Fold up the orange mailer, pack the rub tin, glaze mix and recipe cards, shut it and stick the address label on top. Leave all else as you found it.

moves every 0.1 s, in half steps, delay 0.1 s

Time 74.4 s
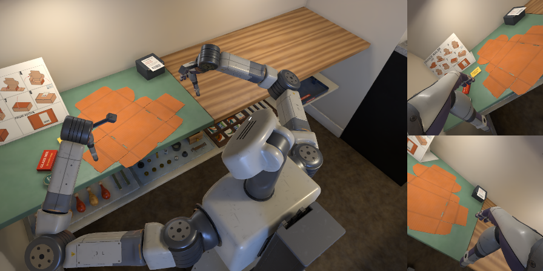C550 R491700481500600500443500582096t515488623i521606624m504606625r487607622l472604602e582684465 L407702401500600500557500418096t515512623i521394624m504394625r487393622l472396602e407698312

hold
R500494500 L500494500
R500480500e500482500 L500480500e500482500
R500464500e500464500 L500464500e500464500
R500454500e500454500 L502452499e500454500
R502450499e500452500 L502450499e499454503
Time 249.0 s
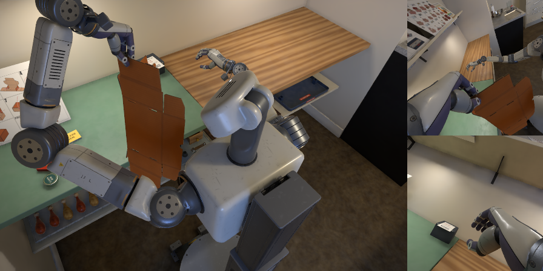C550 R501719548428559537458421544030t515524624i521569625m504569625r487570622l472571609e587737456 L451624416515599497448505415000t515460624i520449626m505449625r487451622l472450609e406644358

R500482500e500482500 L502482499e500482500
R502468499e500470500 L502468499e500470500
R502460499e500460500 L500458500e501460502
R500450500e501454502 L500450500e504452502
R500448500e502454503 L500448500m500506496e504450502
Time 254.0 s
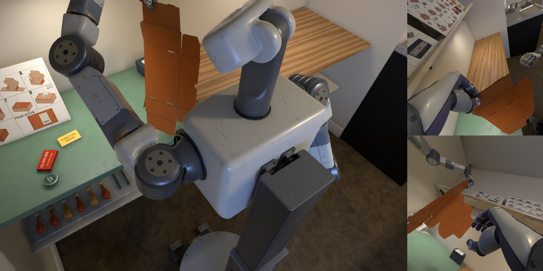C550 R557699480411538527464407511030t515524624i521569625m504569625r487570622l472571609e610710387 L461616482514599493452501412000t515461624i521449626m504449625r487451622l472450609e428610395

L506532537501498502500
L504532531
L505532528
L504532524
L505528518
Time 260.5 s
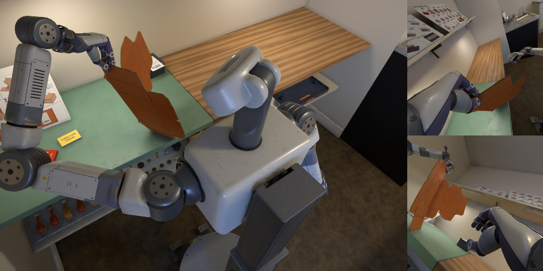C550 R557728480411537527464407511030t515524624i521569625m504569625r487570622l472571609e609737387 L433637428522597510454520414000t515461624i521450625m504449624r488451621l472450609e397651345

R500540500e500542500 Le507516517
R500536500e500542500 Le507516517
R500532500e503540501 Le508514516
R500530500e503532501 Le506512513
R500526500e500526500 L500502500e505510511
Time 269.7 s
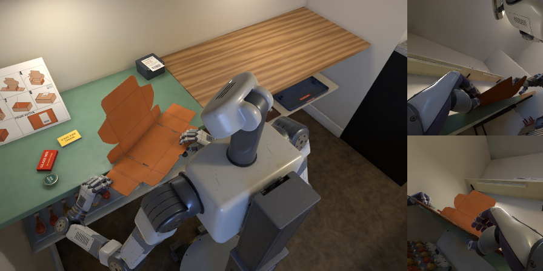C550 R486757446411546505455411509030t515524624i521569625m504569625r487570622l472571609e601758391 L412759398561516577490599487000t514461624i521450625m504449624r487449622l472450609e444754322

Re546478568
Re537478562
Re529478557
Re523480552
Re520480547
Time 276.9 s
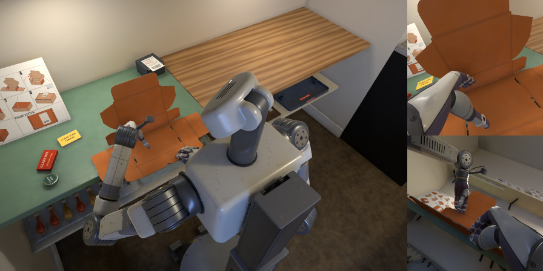C550 R480757430423542548466409526000t516539623i521551625m503551625r487549622l473549610e596751360 L441740443528593524557504418094t515508624i521399625m504398625r487398622l472398604e422739342

Re483494478 L500514500
R499504506499498498500 L501542502499500498500
R500502510499496498500e502506513 L502564503
R499502513497496499500e504508519 L503568505
R497504509497496499500t504538478m503485491 L502560503
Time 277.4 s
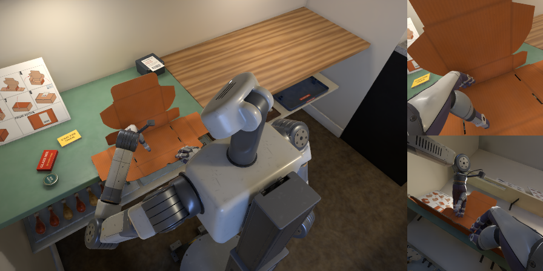C550 R480757431422542547466409525000t516539623i521551625m503551625r487549621l473549610e593750358 L441748443529593524557503418094t515508624i521399625m504398625r487398622l472398604e424742339

L501552502
R499504503 L501536502
L500526500
hold
Lr498501501
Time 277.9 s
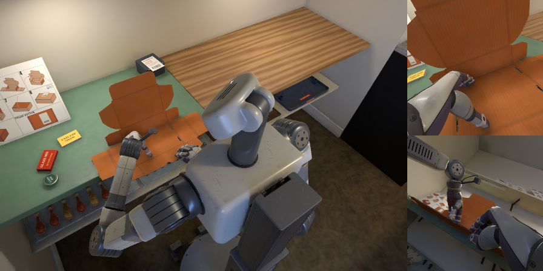C550 R480757432421542545466409524000t516539623i521551625m503551625r487549621l473549610e593751361 L441756444527593526558506419095t515508624i521399626m504398625r489397621l472398604e427744335

R498504504491500494500 Lr497501502
R497496507481500486500
R494488509472500480500
R493486512467500479500 Lr496502501
R493486512465500478500
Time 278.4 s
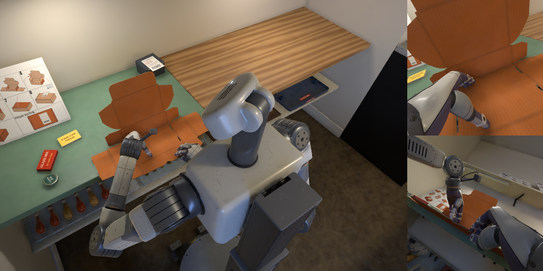C550 R480755432425552541459415533000t516539624i521551625m503551625r487549621l473549610e597753365 L441756444527593526558506419095t515508624i521399626m504398625r489397622l472398604e427744335

R492486513467500476500 Lr495502501
R491488516467500476500t503538479i497476487
R491488516465500478500e476522582
R490488517465500478500e466522589 Lr495502501
R490490517465500478500e457518597
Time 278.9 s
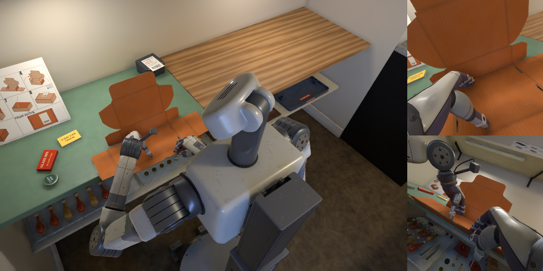C550 R479752435437574523446436555000t516538624i521551625m503551625r487549621l473549610e596758385 L441756444527593526557506418095t515508624i521399626m504398625r489397621l472398604e427744335

R488492518467500476500e449514600
R488492518467500476500e444506596
R486494519464500476500t503538478m502484490e440498594
R486496519464500476500e439492592 Lr495503501
R486498519466500475500e440486589
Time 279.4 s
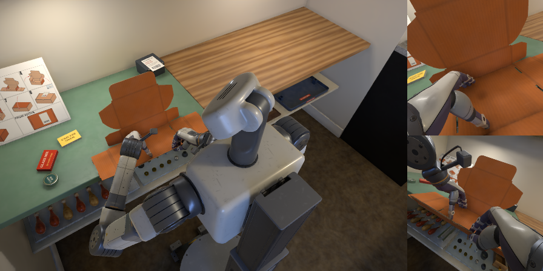C550 R477749438452588500436465569000t516538624i521551625m503551625r487549621l473549610e584761410 L441756444527593526557507418095t515508624i521399626m504398625r488397621l472398604e427744335

R485500520467500476500e441484577
R485502520465498478500m500485491e442482561 Lr495503502
R485504520464498476500e447478560
R485506520467500476500e453472563
R484506518468500478500e464468561
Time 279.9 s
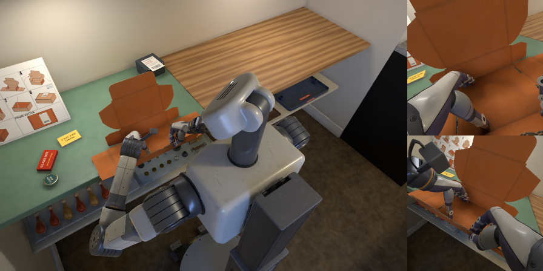C550 R474747441470592474432498574000t516538624i521551625m505551625r487549621l473549610e569756429 L441756444527593526557507418095t515508624i521399626m504398625r488397622l472398604e427744335

R487508516473500482500e474474547
Re487486523 Lr495503501
R497508502494498495500 Lt501499500
hold
hold
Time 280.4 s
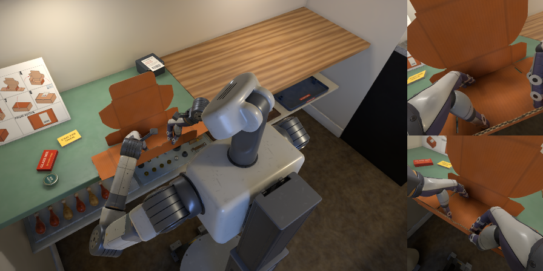C550 R473747444480589460433518572000t516538624i521551625m505551625r487549621l473549610e563751439 L441756444526593526557507418095t515509624i521399626m504398625r488398622l472398604e427744335

R497508502495500496500 L499496503t501503499i500496499m500496500r494499501l500497498
R495508503492500496500 L502466506494500495500t501504499r494498501
R495508503492500496500e496496505 L501430509497502495500i500497499r496497501
R497506499492500496500e500492510 L503412505498504497500t500501500r502497500
R499506498 L508422490491506494500m500499500r504498499
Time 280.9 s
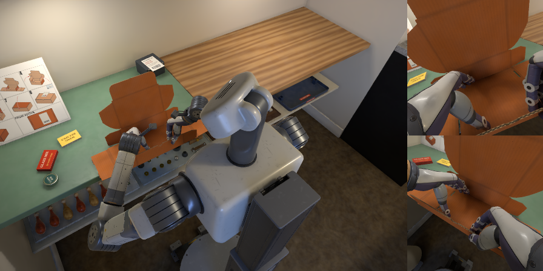C550 R472747444482588457434522572000t516538624i521551625m505550624r487549621l473549610e562751440 L441749445528593524557504418096t516513623i521395624m504394625r483395623l472398604e425742339

L512446475482508491500r502500499
L514470464475512488500r502500499
L513496462472512488500
L510534472479508490500
L504566485489504495500
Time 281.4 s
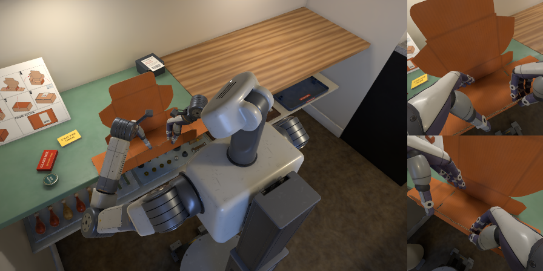C550 R472747444483588455434524571000t516538624i521551625m505550624r487549621l473549610e562750442 L445737437537593506550486414096t515512623i521396625m504394625r487393621l473398604e420736347

L503574493496502498500
L499562498
L498548501
L500538500
L500526500t499499500
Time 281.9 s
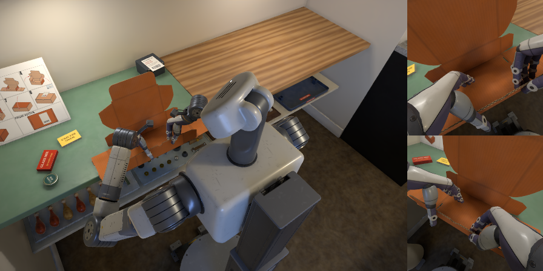C550 R472747444483588455434524571000t516538624i521551625m505550624r487549621l473549610e562750442 L446752435540592501547481414096t516513623i521396625m504394625r487393621l473398604e423740340

hold
Lt498497501
Lr498499501
Lt498497501
Lr497498501
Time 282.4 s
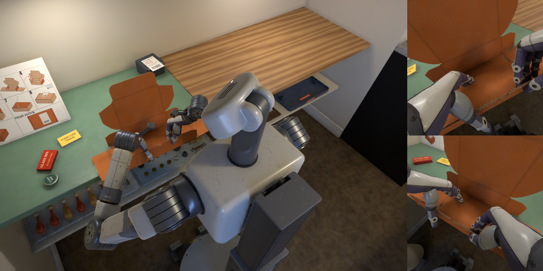C550 R472747444483588455434523571000t516538624i521551625m505550624r487548621l473549610e562750441 L446753435537593503549484414096t516515622i521396625m504394625r489394621l473398603e423741339

Rt501526488i498484492m500490494r501497499 Lt498495502
Rt500506498i499496499m500497499r500499500
Rt500498500i500501500m500501500r500501500l500502500
Rt500496500i500503500m499503500r500504500l500504500 Lt499495502r496498500
Rt500494500i500508499m500508500r500509500l500508500 Lr496498499
Rt499481500i500520499m500517500r498524500l500523500 Lt500495502
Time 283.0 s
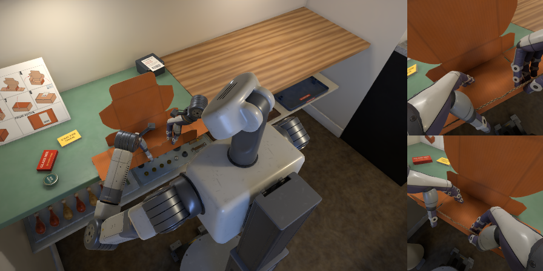C550 R472747444483588455434524571002t516536624i521553626m506552625r487550621l473551609e562750442 L446753435537593504549484414096t514514622i521396625m504394625r489394622l473398603e423741339

Rt499473501i501534498m499532500r500531500l500526501
Rt499468500i500537499m499536500r501534500l498532498 Lr496498500
Rt500479500i499523500m499525500l500525496
Ri499508501r501513499 Lr495497500
hold
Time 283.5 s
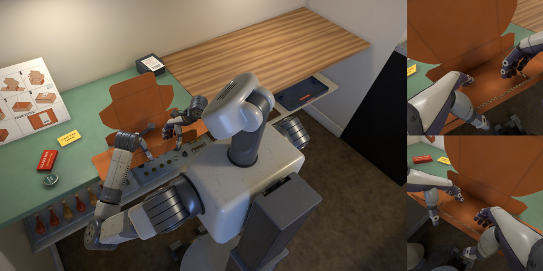C550 R472747444483588455434524571078t515501625i521595625m505593625r487591622l471590608e563750441 L446753435537593504548484414096t515510624i521396625m504394625r488394621l472397603e423741339

Rr500502500 Lt499499500
hold
Lt499500500
R498494504 Lt500500499r495496500
R500464507 Lt501500500
